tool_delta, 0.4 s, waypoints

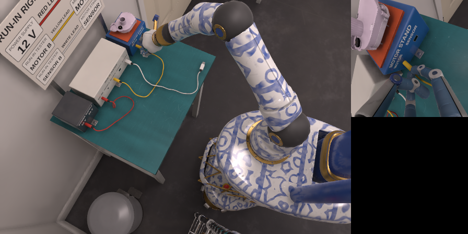R -168 964 648, -55 78 31, 68 63 -38, 18, tips 0 28 102, 6 9 145, -8 9 145. Base. Camera 1021, -2 95 32, 100 2 0

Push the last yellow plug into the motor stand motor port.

R500486506501500500487t500500500i488493492m511492493
